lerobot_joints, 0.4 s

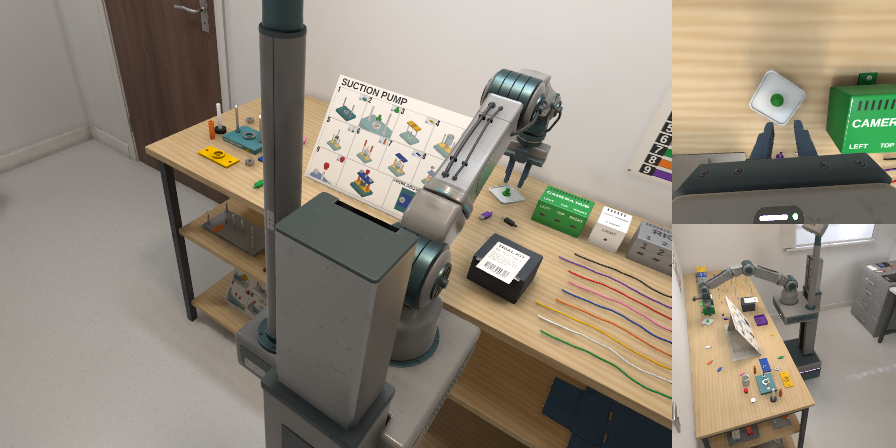R joints 0 57 1 59 0 66 -2, 728 3 71, -2 1 -100, 4 -100 -1, 28. Torso joints 503. Base. Camera -486 -204 751, 66 42 -62, 58 -81 7
{"j1.pos": 0.3, "j2.pos": 56.8, "j3.pos": 0.8, "j4.pos": 58.5, "j5.pos": -0.3, "j6.pos": 65.6, "j7.pos": -2.2, "grip.pos": 25, "t1.pos": 503.0, "forward.pos": 0.0, "left.pos": 0.0, "turn_left.pos": 0.0}

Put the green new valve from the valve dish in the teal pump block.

{"j1.pos": -0.8, "j2.pos": 66.2, "j3.pos": 0.8, "j4.pos": 42.0, "j5.pos": -0.3, "j6.pos": 72.3, "j7.pos": -1.2, "grip.pos": 25, "t1.pos": 503.1, "forward.pos": 0.0, "left.pos": 0.0, "turn_left.pos": 0.0}
